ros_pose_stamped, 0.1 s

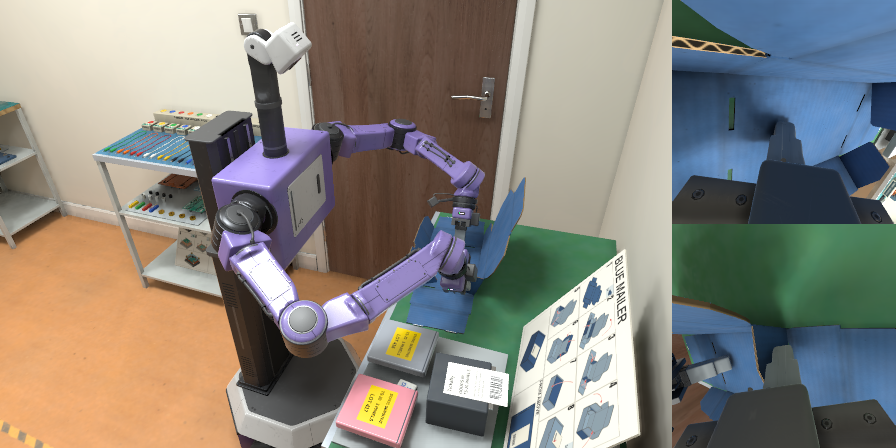R 550 -27 831, 16 53 -83, 5 -84 -53, 0. L 502 151 796, 4 -54 -84, 5 -84 54, 0. Base. Camera 674 -981 1641, -36 75 -55, 92 39 -7
right_pose: {position: {x: 0.5500, y: -0.0267, z: 0.8306}, orientation: {x: -0.957, y: -0.002, z: -0.082, w: 0.279}}
right_gripper: {position: 0.0000}
left_pose: {position: {x: 0.5018, y: 0.1509, z: 0.7962}, orientation: {x: 0.959, y: 0.029, z: 0.012, w: 0.281}}
left_gripper: {position: 0.0000}
base: {forward: 0.0000, left: 0.0000, turn_left: 0.000}

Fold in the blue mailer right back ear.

right_pose: {position: {x: 0.5473, y: 0.0160, z: 0.8297}, orientation: {x: -0.962, y: 0.012, z: -0.172, w: 0.212}}
left_pose: {position: {x: 0.5019, y: 0.1516, z: 0.7880}, orientation: {x: 0.960, y: 0.030, z: 0.008, w: 0.277}}
